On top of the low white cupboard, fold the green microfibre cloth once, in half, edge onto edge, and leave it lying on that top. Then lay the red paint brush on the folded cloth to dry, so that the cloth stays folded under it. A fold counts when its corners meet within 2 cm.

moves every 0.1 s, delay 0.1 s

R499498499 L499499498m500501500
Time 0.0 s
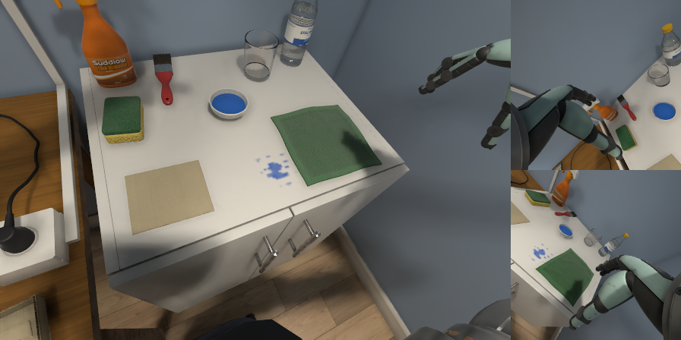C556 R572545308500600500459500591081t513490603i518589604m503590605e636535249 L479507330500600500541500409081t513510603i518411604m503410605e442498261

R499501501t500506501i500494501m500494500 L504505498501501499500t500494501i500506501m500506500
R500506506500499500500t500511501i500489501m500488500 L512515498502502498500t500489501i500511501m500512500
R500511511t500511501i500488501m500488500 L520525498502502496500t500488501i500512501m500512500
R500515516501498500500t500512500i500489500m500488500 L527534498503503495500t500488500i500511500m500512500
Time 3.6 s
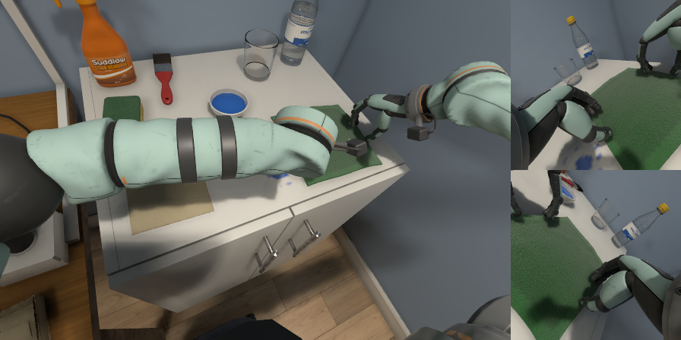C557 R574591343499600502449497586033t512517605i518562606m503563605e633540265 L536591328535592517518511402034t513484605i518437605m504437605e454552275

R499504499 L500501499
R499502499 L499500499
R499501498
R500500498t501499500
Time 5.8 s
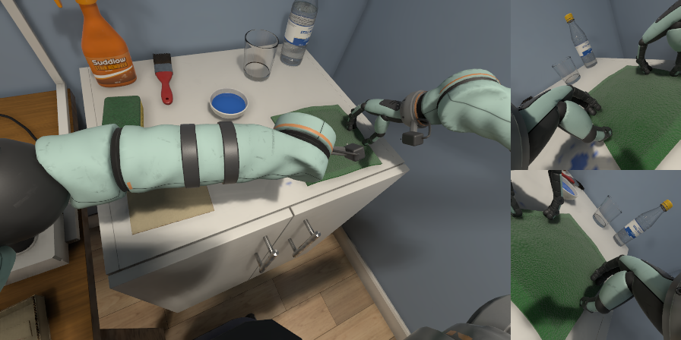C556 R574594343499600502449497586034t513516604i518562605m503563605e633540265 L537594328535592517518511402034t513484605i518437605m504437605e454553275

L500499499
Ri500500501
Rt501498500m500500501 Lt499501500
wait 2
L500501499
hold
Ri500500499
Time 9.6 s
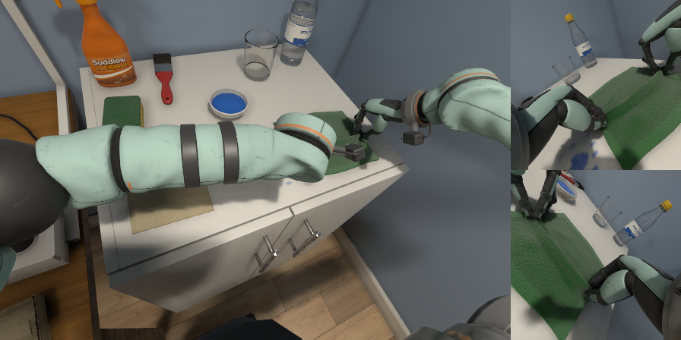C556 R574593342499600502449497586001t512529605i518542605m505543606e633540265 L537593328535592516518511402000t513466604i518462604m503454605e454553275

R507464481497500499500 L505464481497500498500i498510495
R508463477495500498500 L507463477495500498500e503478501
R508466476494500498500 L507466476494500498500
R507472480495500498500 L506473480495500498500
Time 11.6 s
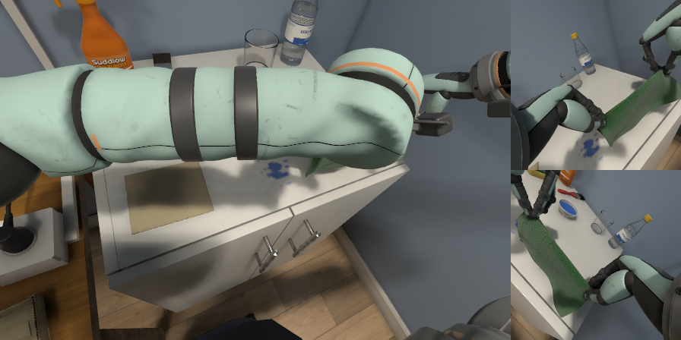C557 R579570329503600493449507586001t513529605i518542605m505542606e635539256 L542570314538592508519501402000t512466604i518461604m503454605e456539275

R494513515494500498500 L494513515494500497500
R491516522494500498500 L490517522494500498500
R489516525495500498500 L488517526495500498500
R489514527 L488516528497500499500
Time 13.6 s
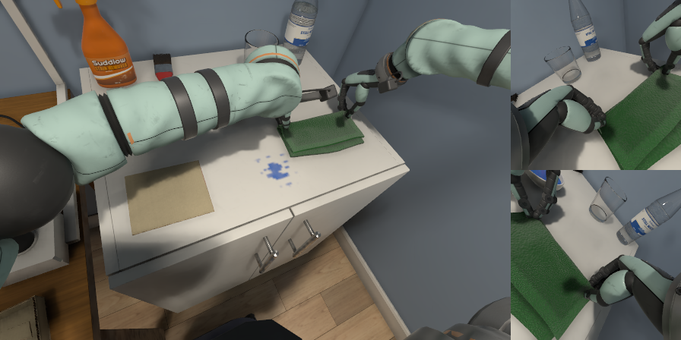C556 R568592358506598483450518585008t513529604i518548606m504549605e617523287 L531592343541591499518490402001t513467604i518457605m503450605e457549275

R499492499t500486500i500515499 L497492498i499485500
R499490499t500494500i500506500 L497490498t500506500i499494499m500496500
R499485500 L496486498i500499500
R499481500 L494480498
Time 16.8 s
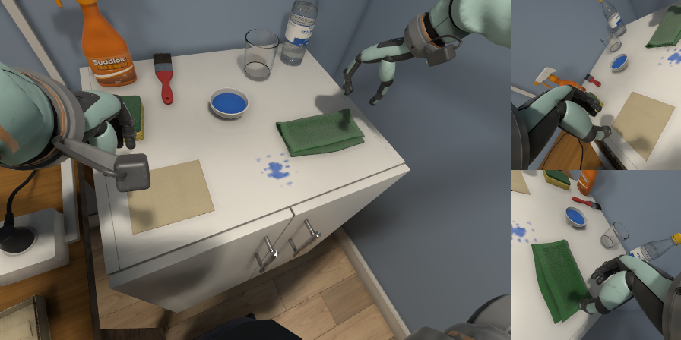C556 R565572348510598485430518569040t513513604i518566606m503566605e622526281 L470564295500600502508502400030t513482604i518440606m503439605e400517250

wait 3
Re500505504
Re501510505
Re500509505
R500498498e500511505
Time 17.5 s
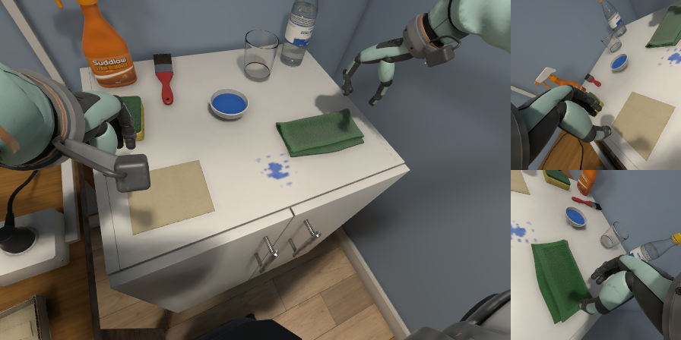C556 R565573348510598485430518569040t513513604i518566606m503566605e623529282 L470565295500600502508502400030t513482604i518440606m503439605e400517250

Re501515505
Re500521508
Re500527508
Re497531511 Le501503501
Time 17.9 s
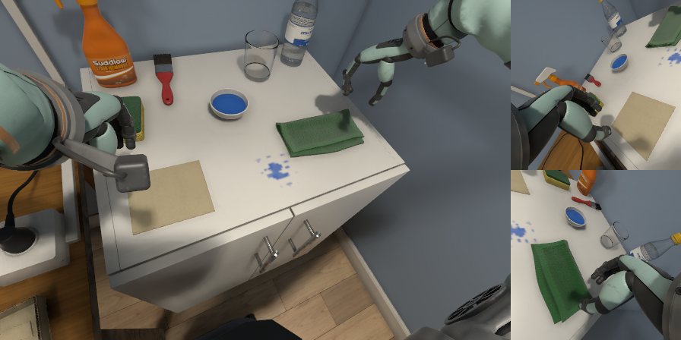C556 R564573348510598485430517569040t513513604i518566606m503566605e624537284 L470565295500600502508502400030t513482604i518440606m503439605e400517250

Re494533512
Re495520508
hold
hold
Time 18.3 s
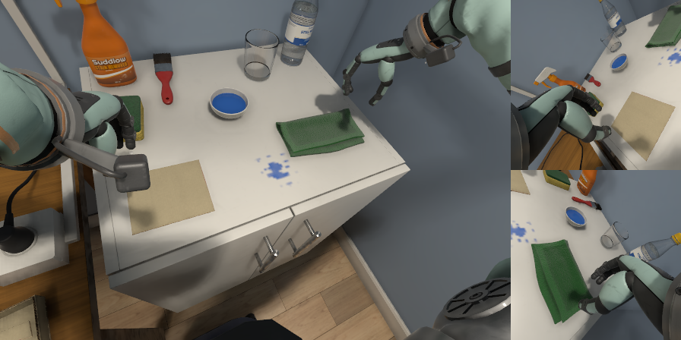C557 R565572348510598485430518569040t513513604i518566606m503566605e623550287 L470564295500600502508502400030t513482604i518440606m503439605e400517249

hold
hold
R488498501501496500500
R474498503502492501500e487498518
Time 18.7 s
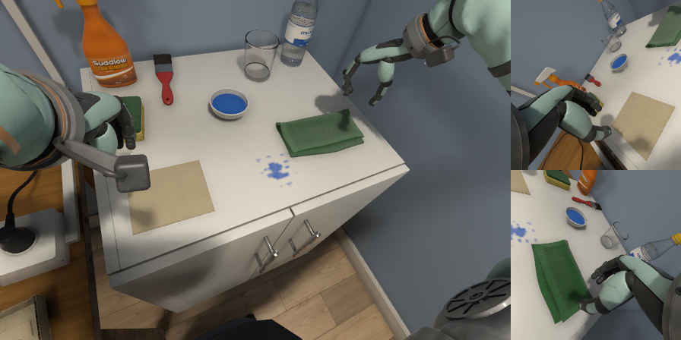C556 R564573348510598485429517568040t513513604i518566606m503566605e622550288 L470565295500600502508502400030t513482604i518440606m503439605e400517250

R463498505503489502500e482504523
R455499507503486502500e474512530
R450498508504485502500e467518534
R447499508504484503500e462521534
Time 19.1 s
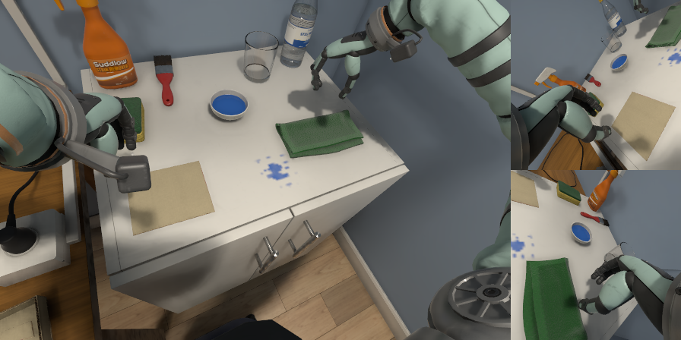C556 R547573352511599491417514555040t513513604i518566606m503566605e615551297 L470565295500600502508502400030t513482604i518440606m503439605e400517250

R447498508504484503500e458520532
R447498508505484503500
R447499507505484503500
R448499507504485503500
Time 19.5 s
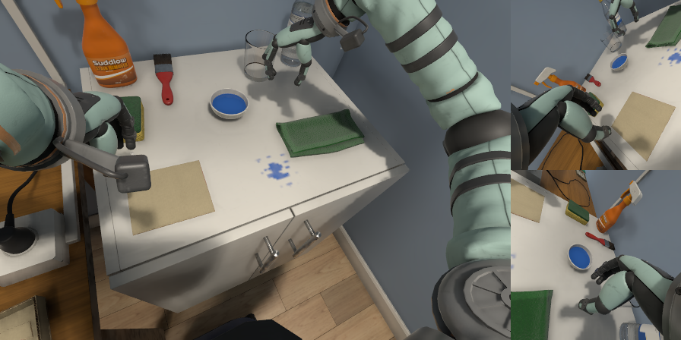C556 R524573356508600499406508534040t513513604i518566606m503566605e598558310 L470565295500600502508502400030t513482604i518440606m503439605e400517249

R448499508504485503500
R448500508504485503500
R448501508504486503500
R448500508505486503500
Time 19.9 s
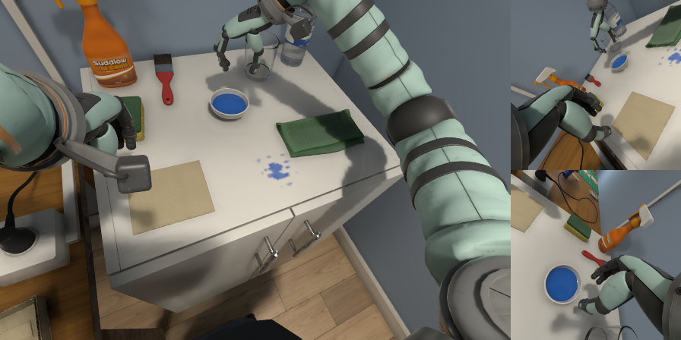C556 R501573360504600505401504512040t513513604i518566606m503566605e577561319 L470565295500600502508502400030t513482604i518440606m503439605e400517250

R448500508505486502500
R449502508504486502500
R453503507504485503500
R457505506505485503500
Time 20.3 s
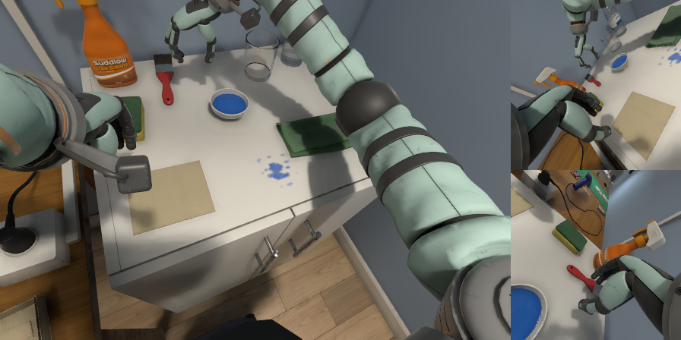C556 R479574365500599511400501490040t513513604i518566606m503566605e555560322 L470565295500600502508502400030t513482604i518440606m503439605e400517250

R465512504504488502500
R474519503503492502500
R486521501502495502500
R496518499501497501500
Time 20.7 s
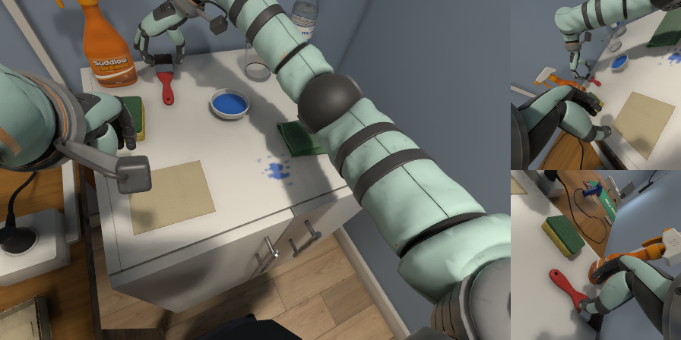C556 R465581368495599515403499474040t513513604i518566606m503566605e538558320 L470565295500600502508502400030t513482604i518440606m503439605e401517250

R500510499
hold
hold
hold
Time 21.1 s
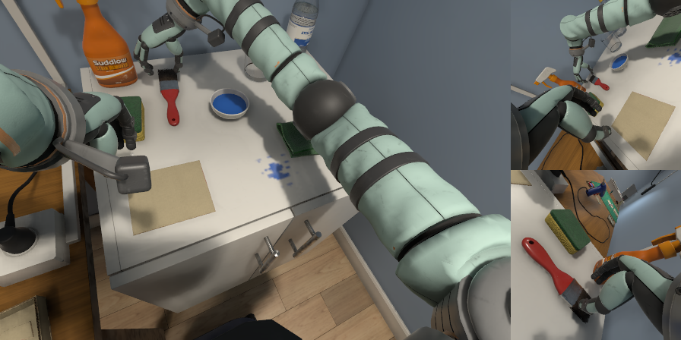C556 R464585368494599516404498472040t513513604i518566606m503566605e537560319 L470565295500600502508502400030t513482604i518440606m503439605e400517249

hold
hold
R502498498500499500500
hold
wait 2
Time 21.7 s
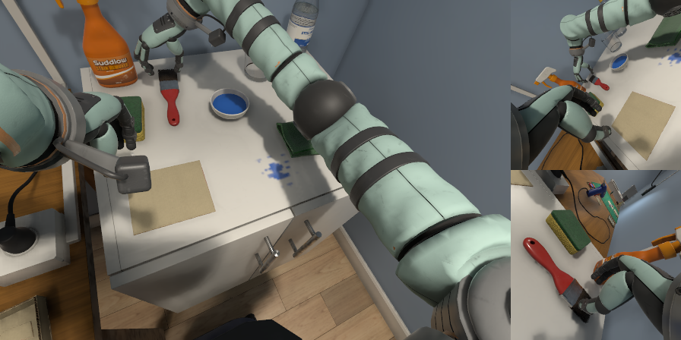C556 R464585368494599516404498472040t513513604i518566606m503566605e537560319 L470565295500600502508502400030t513482604i518440606m503439605e400517249

R503500497500501500500t500495500i500505500m500505500
R504503495499501500500t500493500i500507500m500507500
R505506495498501500500
R506508495498502499500
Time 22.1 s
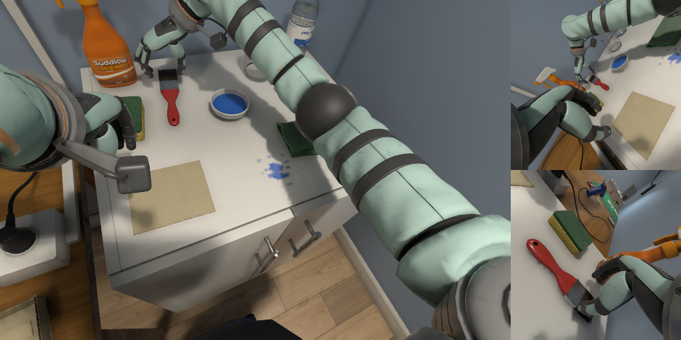C556 R465587367494599515404498472050t513508605i518571606m503571605e538561319 L470565295500600502508502400030t513482604i518440606m503439605e400517250

R505510495
R503511496
R501510497499500500500
R501509498
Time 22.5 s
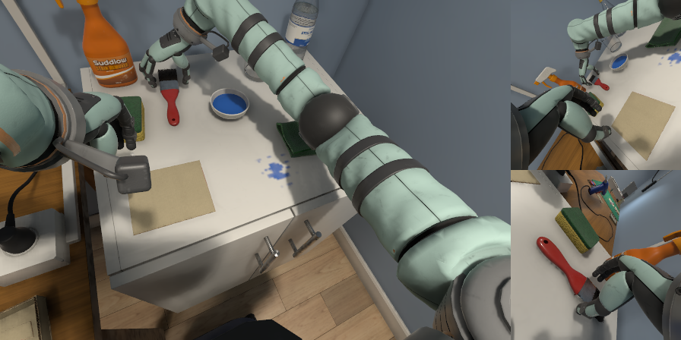C556 R467592365495599513403499474054t512506604i518572606m503573605e541565318 L470565295500600502508502400030t513482604i518440606m503439605e400517249

R501507499
R501504499
hold
hold
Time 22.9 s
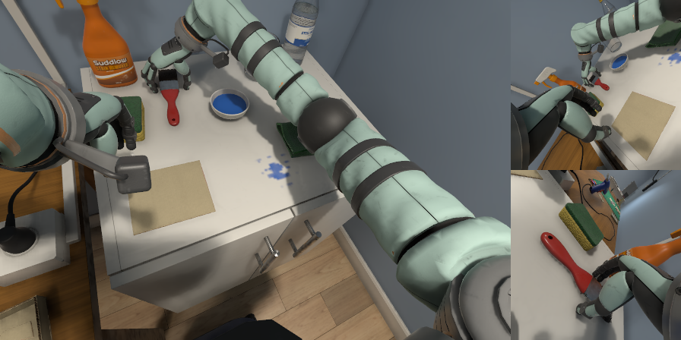C556 R467595365495599512403498474054t512506604i518573606m503573605e541567318 L470565295500600502508502400030t513482604i518440606m503439605e400517250

Rt500506500i500496500m500494500
Rt500512500i500490500m500489500
Rt500513500i500490500m500488500
Rt501511500i500489500m500495500
Rt501498500i500494500m501500500
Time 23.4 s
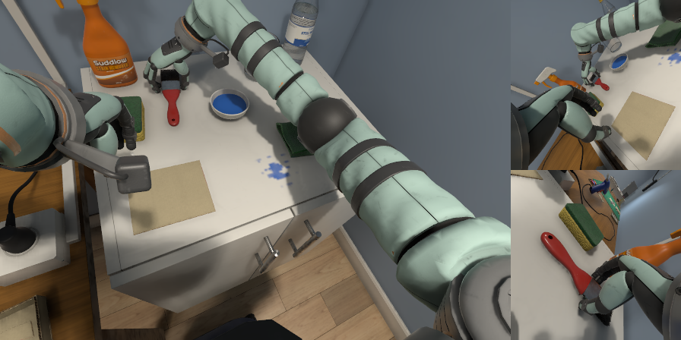C556 R467595365495599512403498474039t512514605i518566606m503564606e540567318 L470565295500600502508502400030t513482604i518440606m503439605e400517250

Rt501503499i500497499m501497499
Rt501511498i500493498m500494498
Rt501520496i500488497m500492498
R501494498501501500500t501522495i500488497
